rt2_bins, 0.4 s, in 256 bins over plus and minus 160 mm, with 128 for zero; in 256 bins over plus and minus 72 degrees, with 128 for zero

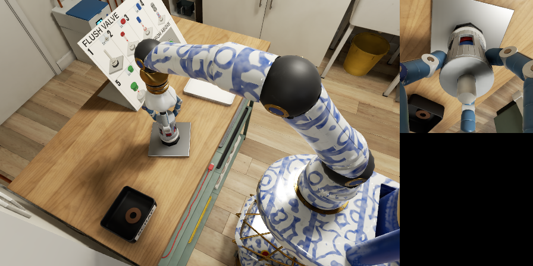R 563 35 122, 0 0 -100, -99 -11 0, 50, tips 0 -33 146, 30 14 146, -27 19 146. Base. Camera 248 400 761, 26 -48 -84, -90 -44 -3

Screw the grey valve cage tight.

0 128 128 128 128 128 129 159 128 104 137 157 140 142 104 149 142 128 128 128
